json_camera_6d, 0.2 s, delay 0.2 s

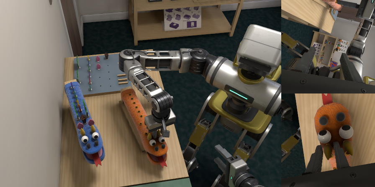R 73 164 1109, -1 64 77, -92 30 -26, 25. L 288 227 1000, -38 -46 80, -11 -84 -54, 56. Base. Camera 1107, 1 -65 -76
{"right": {"position": [0.073, 0.164, 1.109], "rotation": [0.392, 0.707, -0.589, -0.920, 0.295, -0.258], "gripper": 0.025}, "left": {"position": [0.288, 0.227, 1.000], "rotation": [-0.920, 0.289, -0.265, -0.109, -0.837, -0.536], "gripper": 0.056}, "base": [0.000, 0.000, 0.000]}

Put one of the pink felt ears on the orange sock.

{"right": {"position": [0.074, 0.138, 1.078], "rotation": [0.392, 0.705, -0.592, -0.920, 0.298, -0.255], "gripper": 0.025}, "left": {"position": [0.288, 0.227, 1.001], "rotation": [-0.920, 0.289, -0.265, -0.109, -0.837, -0.537], "gripper": 0.056}, "base": [0.000, 0.000, 0.000]}
